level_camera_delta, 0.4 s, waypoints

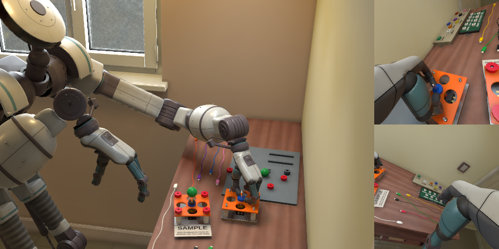R -170 741 1108, 0 100 0, 92 0 -40, 119, tips 21 -14 152, 30 130 154, 6 130 155. L 205 1009 1431, -8 100 -5, -61 -1 80, 8, tips 24 -37 132, 26 -76 135, 9 -55 79. Base. Camera 1059, 0 45 89, 100 -1 0

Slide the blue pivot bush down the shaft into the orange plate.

R500500500 L496502502501468499492t500498499i501506498m500500501 B500500500
